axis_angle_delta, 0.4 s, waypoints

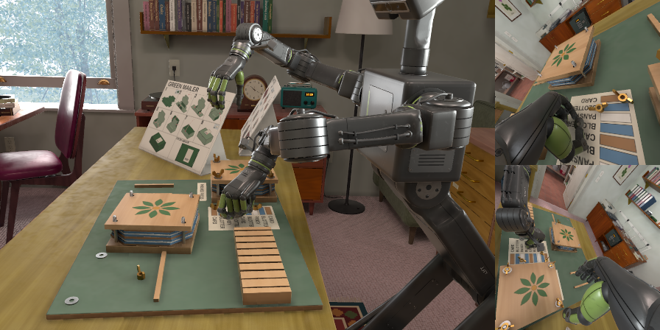R 463 -239 271, 0 0 -100, 69 72 0, 65, tips 15 7 124, 21 87 125, 4 87 125, -13 87 121, -27 90 109. L 459 37 21, -1 0 -100, -84 -54 1, 8, tips 18 -30 107, 18 -63 108, 6 -44 65, -10 -41 57, -21 -40 52. Base. Camera 547 1094 508, -10 -95 -31, -99 10 2

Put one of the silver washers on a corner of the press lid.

right position: 0.0 0.0 0.0; gripper: 6.6; thumb: 0.0 0.0 0.0; index: 0.0 0.0 0.0; middle: 0.0 0.0 0.0; ring: 0.0 0.0 0.0; little: 0.0 0.0 0.0
left position: 3.4 0.1 7.3; gripper: 0.0; thumb: 0.0 -0.3 -0.2; index: 0.1 0.3 -0.1; middle: 0.0 -0.1 -0.2; ring: 0.0 -0.2 -0.1; little: 0.0 -0.1 -0.1
base: 0.0 0.0 0.0
